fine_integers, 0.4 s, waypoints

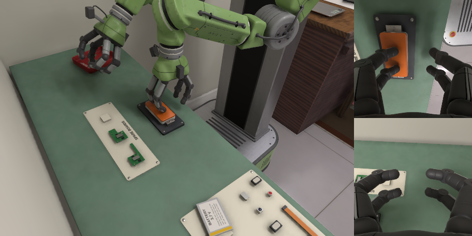R 561 -109 121, 72 0 -69, 0 -100 0, 40, tips 19 -28 131, 18 28 130, -18 28 130, -18 -28 131. L 425 74 39, 3 -1 -100, -99 9 -4, 52, tips 19 35 147, 18 -33 146, -18 -33 146, -18 35 146. Base. Camera 782 510 503, -48 -54 -69, -76 66 1
56086,-10885,12120,28892,-37,12319,3993,1851,-2811,13077,1842,2782,13033,-1842,2820,13031,-1842,-2837,13069,42472,7428,3923,-20998,23096,-473,5171,1850,3506,14688,1842,-3265,14582,-1842,-3275,14566,-1842,3458,14646,0,0,0

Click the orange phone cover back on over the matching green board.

56247,-10845,12029,28899,-34,12289,3982,1850,-2806,13078,1842,2772,13000,-1842,2923,13009,-1842,-2864,13078,42419,7627,5535,-21298,23180,-252,5753,1851,3525,14689,1842,-3865,14782,-1842,-3875,14866,-1842,3511,14651,2,-3,-1
